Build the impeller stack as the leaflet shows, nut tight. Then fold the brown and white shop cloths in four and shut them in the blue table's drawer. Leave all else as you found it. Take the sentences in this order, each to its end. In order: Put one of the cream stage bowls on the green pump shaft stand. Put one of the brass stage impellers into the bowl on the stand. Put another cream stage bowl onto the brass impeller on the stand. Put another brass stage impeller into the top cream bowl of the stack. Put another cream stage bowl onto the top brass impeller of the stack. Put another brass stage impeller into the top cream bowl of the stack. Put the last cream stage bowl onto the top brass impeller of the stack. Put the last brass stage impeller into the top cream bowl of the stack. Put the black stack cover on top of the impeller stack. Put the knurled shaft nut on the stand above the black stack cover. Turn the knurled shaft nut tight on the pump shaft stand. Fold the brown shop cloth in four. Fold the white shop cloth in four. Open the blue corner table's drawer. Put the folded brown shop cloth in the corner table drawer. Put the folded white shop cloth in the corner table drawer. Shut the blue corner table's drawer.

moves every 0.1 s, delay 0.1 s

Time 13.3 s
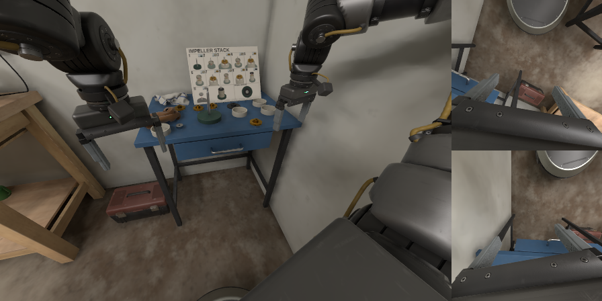C540 R558568363500600500413500450110e599489314 L453563315500600500413500450110e436477248 E470539

hold
E508498
E529494
E560488
E594482
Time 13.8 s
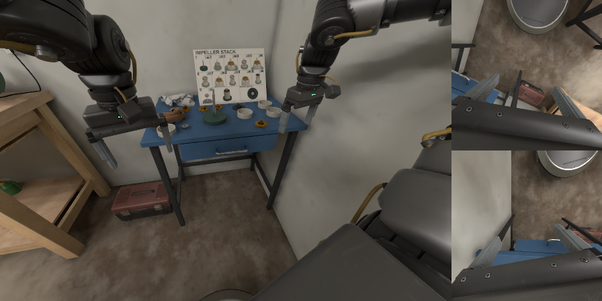C539 R566568359500600500411500455110e605489308 L458563318500600500411500455110e438477252 E473539

E623476
E643472
E652470
E650470
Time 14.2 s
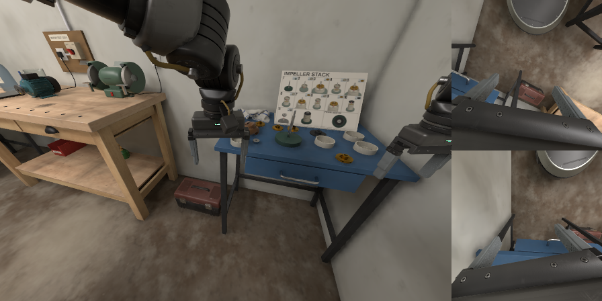C532 R630571301500600500401500513110e633492237 L517566328500600500401500513110e463480284 E508532

E637473
E613477
E582484
hold
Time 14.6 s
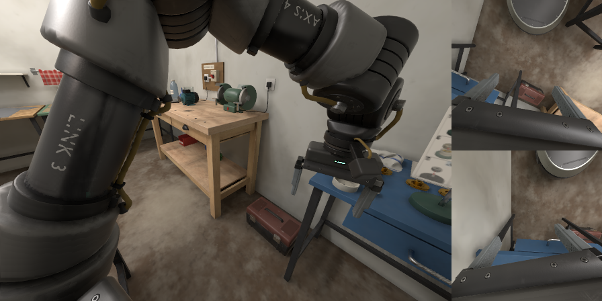C527 R650573233500600500418500558110e623494176 L563568310500600500419500558110e494482297 E535526

hold
hold
hold
hold
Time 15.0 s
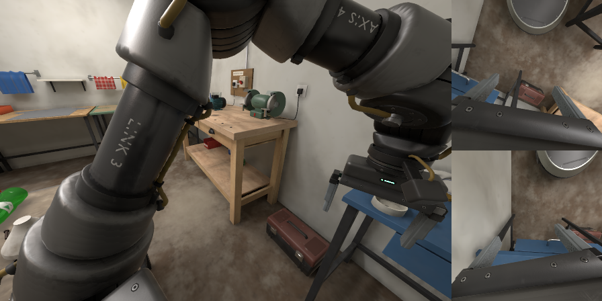C526 R650574217500600500426500567110e616495163 L572568302500600500426500567110e503483297 E542525

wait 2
B500500502
B500500510
B500500523
L499500501 B500500539
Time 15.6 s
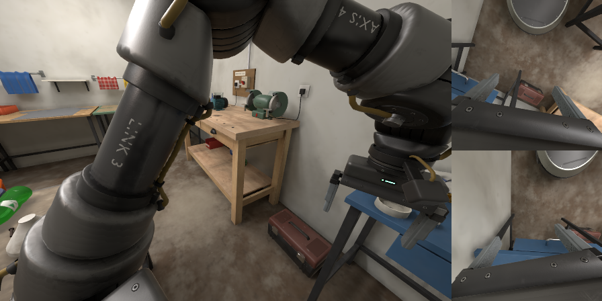C526 R650574217500600500426500567110e616495162 L572568302500600500426500567110e503483297 E542525

R499499502 B500500552
R499499503 B500500562
L499500501 B500500570
B500500572
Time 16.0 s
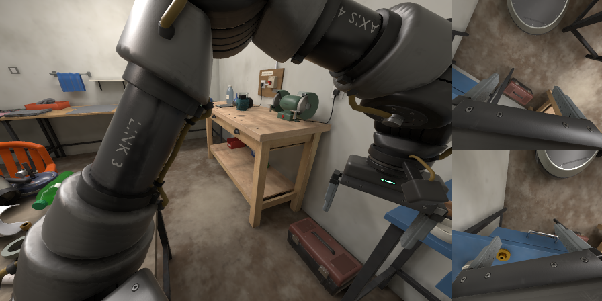C526 R650574217500600500426500567110e615495160 L572568302500600500426500567110e504483297 E542525

R500500500 B500500574
B500500572
B500500567
B500500557
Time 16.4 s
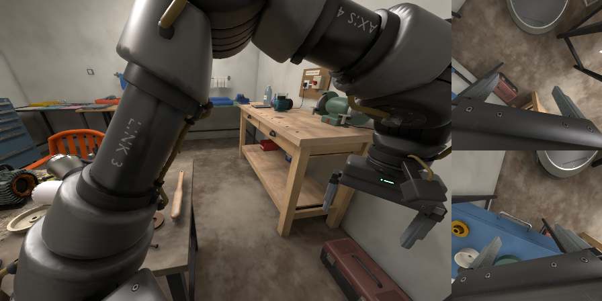C526 R650574217500600500426500567110e615494160 L572568303500600500426500567110e504483297 E542525

B500500546
B500500533
R500500498 B500500518
L501500499
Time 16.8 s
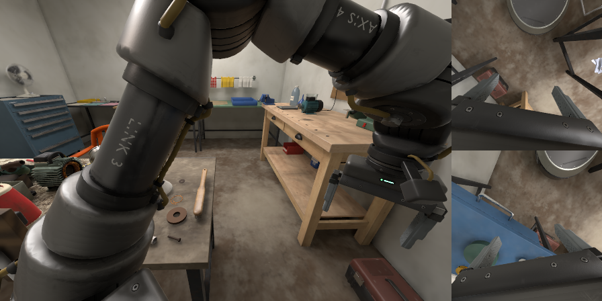C526 R650574217500600499426500567110e616494162 L572568303500600500426500567110e503482297 E542525

R500500498
hold
hold
hold
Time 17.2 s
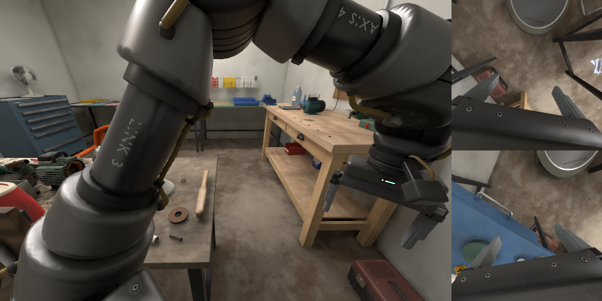C526 R650574217500600500426500567110e616495163 L572569303500600500426500567110e502483297 E542525

hold
R500498500 L500498500
R500494500e500494500 L500494500e500494500
R500489500e500489500 L500489500e500489500
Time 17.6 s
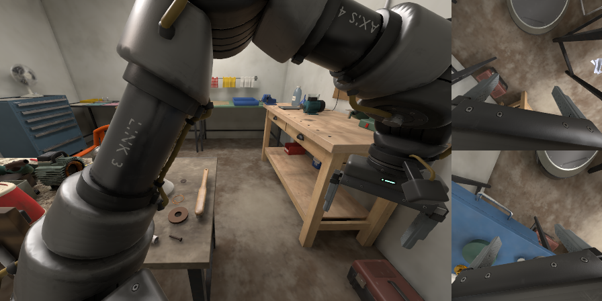C526 R650573217500600500426500567110e616495163 L572568303500600500426500567110e502483297 E542525

R500485500e501485500 L500485500e500484501
R499482500e501482500 L499482500e500482501
R500478500e500478500 L500478500e500478500
R500474500e498475500 L500474500e499476499
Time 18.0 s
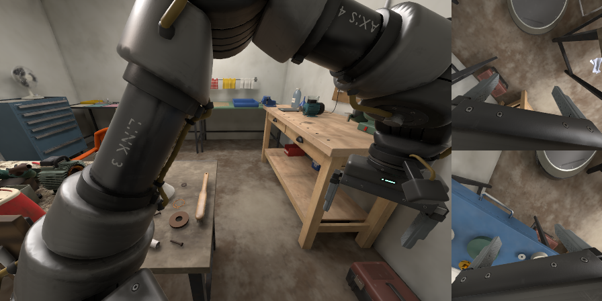C526 R650573217500600500426500567110e616494163 L572568302500600500426500567110e502483297 E542525

R500472500e498475501 L500472500e499476498
R499473500e498476501 L499473500e499476498
R500476500e499477500 L500476500e499477499
R500478500e500478500 L500478500e500478500
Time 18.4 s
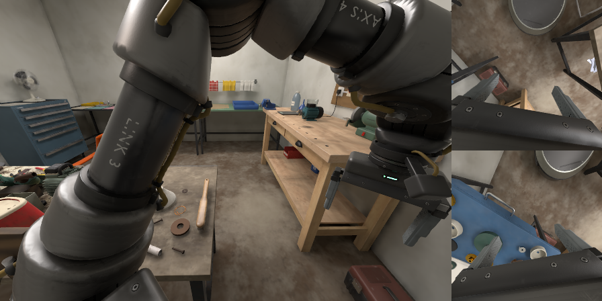C526 R650572217500600500426500567110e616495163 L572567303500600500426500567110e502483297 E542525

R500477500e500478500 L500478500e500478500
R500478500e500478500 L500479500e500478501
R500477500e500477500 L499478500e500477500
R500477500e500477500 L500477500e500477500
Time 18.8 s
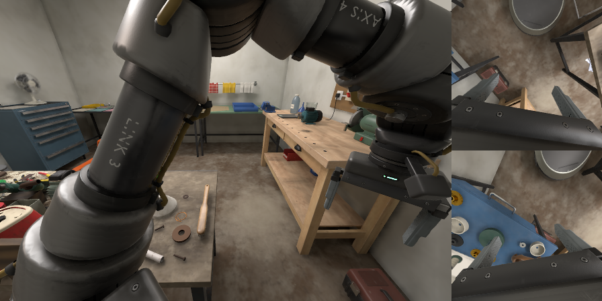C526 R650572217500600500426500567110e616495163 L572567303500600500426500567110e502483297 E542525

R500478500e500477500 L500477500e500477500
R500477500e500477500 L500476500e500477500
R500477500e500477500 L500477500e500477500
R499478500e501478500 L500478500e500477501
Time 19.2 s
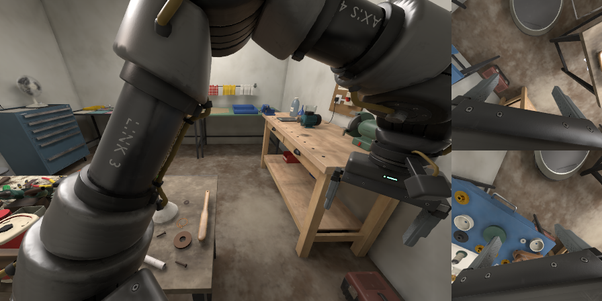C526 R650572217500600500426500567110e615495163 L572567302500600500426500567110e502483297 E542525

R499477500e500477500 L499478500e500477500
R500477500e500477500 L499477500e500477500
R500476500e500477500 L500476500e500477500
R500478500e501478500 L500477500e500478501
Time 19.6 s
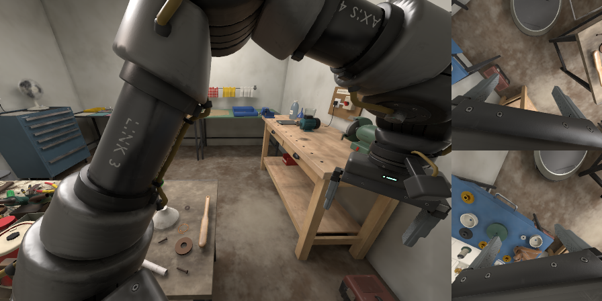C526 R650572217500600500426500567110e616495163 L572567302500600500426500567110e502483297 E542525

R500477500e500477500 L500477500e500478500
R500479500e500478500 L500479500e500478500
R500478500e500478500 L500478500e500478500
R499478500e500478500 L499478500e500478500
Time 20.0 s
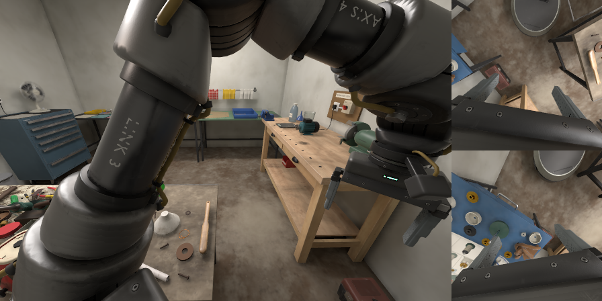C526 R650572217500600500426500567110e616494163 L572567302500600500426500567110e502482297 E542525

R499477500e500478500 L500478500e500478500
R499477500e500478500 L500478500e500478500
R500477500e500478500 L500477500e500478500
R500478500e500478500 L500477500e500477500
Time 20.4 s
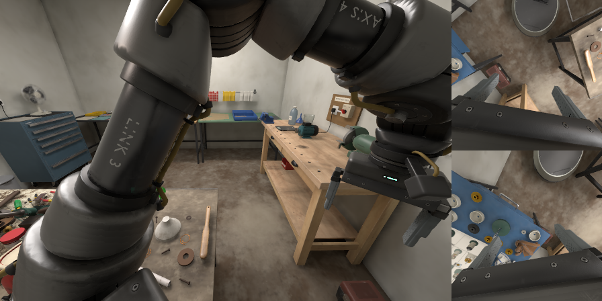C526 R650572217500600500426500567110e616495163 L572567302500600500426500567110e502483297 E542525

R500478500e500478500 L499478500e500478500
R500478500e500478500 L499479500e500478500
R500478500e500478500 L500479500e500478500
R500481500e502479500 L500481501e501479501
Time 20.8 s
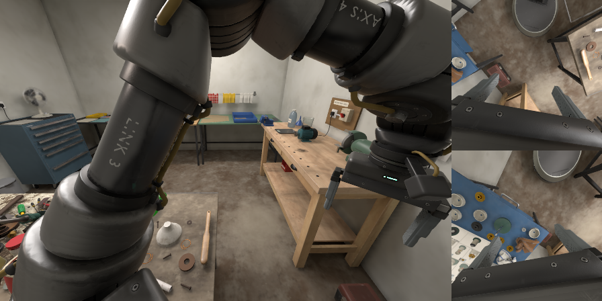C526 R650572217500600500426500567110e616495163 L572567302500600500426500567110e502483297 E542525

R500484500e503481499 L500484500e502479502
R500489500e503486499 L500489500e501485502
R500493500e501492500 L500493500e501492501
R499498500
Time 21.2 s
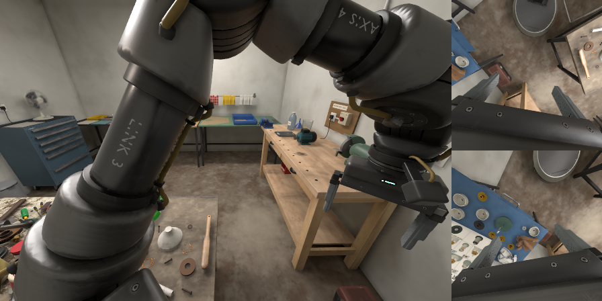C526 R650574217500600500426500567110e616495163 L572569302500600500426500567110e503483297 E542525

hold
hold
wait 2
R500501500
R501504499501499501500
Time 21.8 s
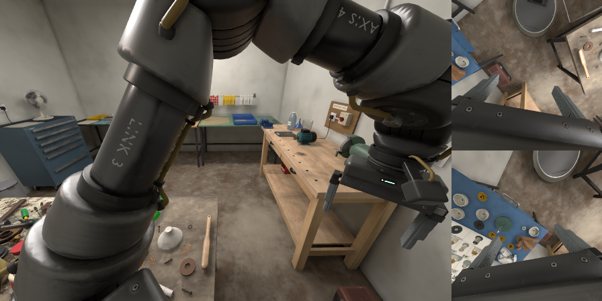C526 R650574217500600500426500567110e616495163 L572569303500600500426500567110e503483297 E542525

R501509497501497502500
R501514496502496503500
R501519495503495503500
R501524494504494504500
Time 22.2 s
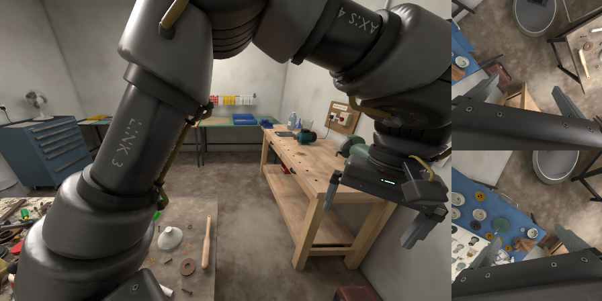C526 R650578216497600502423497564110e618497161 L572569302500600500426500567110e503483297 E542525

R500528493505493505500
R498533492506492506500
R496537492507491506500
R493542493508490506500
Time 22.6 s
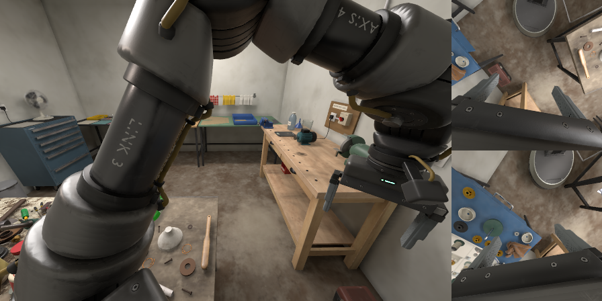C526 R649592212488599509417485553110e625509152 L572569303500600500426500567110e503483297 E542525

R490545494509489507500
R486549495510489507500
R481551497512489508500
R476552500513489507500
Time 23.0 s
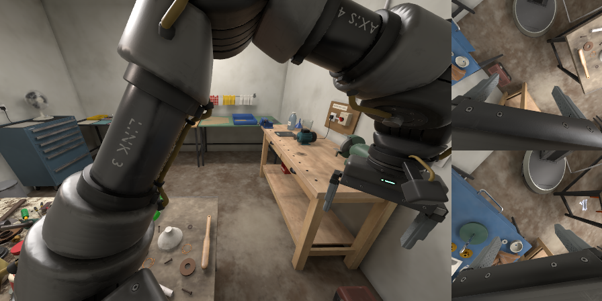C526 R645609211478596518412472539110e630521146 L572569303500600500426500567110e502483297 E542525

R470554502515488507500e508561473
R464553505517488507500
R460552509518489507500
R457549514520491505500
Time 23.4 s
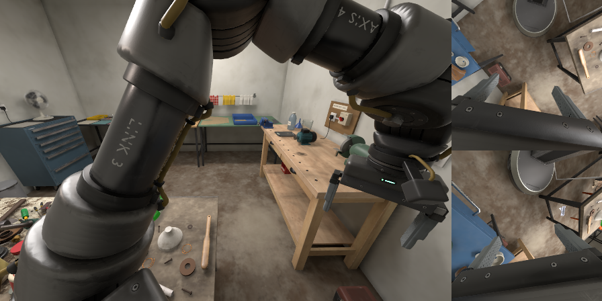C526 R633630212464587533411457517110e633544136 L572568303500600500426500567110e502483297 E542525

R455547519521492503500e489572479
R455542525523493500500e484572482
R457538528523495498500e479569486
R461535532523498495500
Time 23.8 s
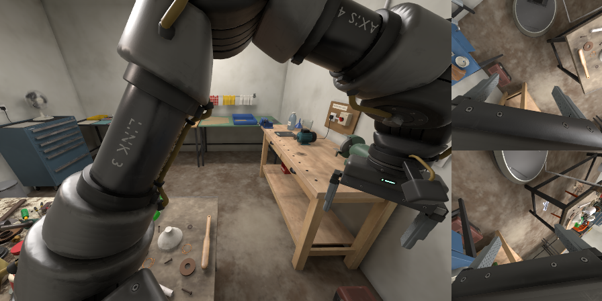C526 R615649220456573553412453493110e630572128 L572568303500600500426500567110e502483297 E542525

R464531537523500493500
R466529538521503491500
R468525539519505489500
R468521538517506489500
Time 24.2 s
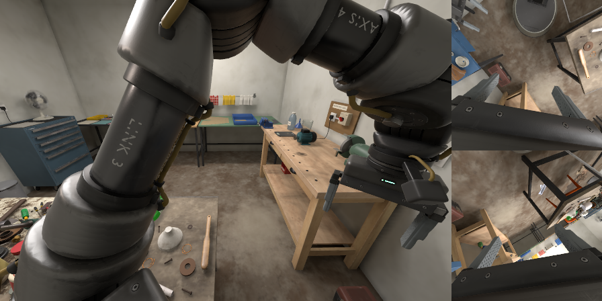C526 R601661234463558573408466481110e617601125 L572568303500600500426500567110e502483297 E542525

R469517538514507489500
R469514538512508489500
R469510537510509490500
R469507535507509491500
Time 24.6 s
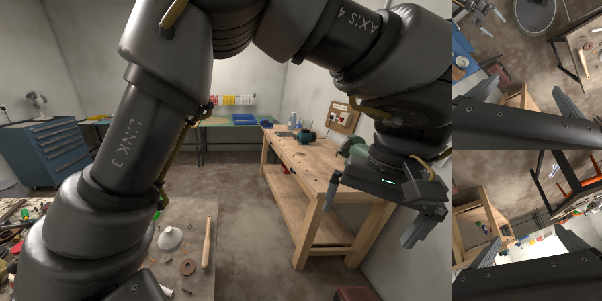C526 R588668250479547586403484485110e598625128 L572568303500600500426500567110e503483297 E542525

R469504534505509492500
R470501532503508493500
R470499531502507495500
R472497529500506496500
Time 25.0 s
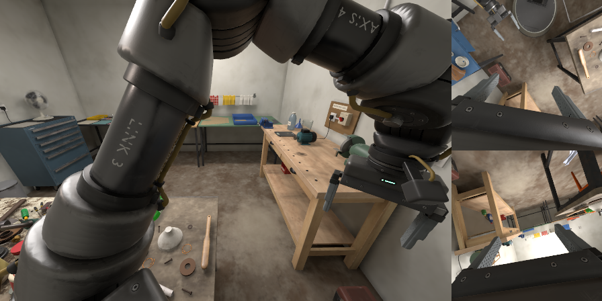C526 R576669263494542591400495495110e576642136 L572568303500600500426500567110e503483297 E542525

R472495527499505496500e454519527
R473493525499504497500e457515526
R474492523499503498500e458512526
R476491521498502499500e459509526
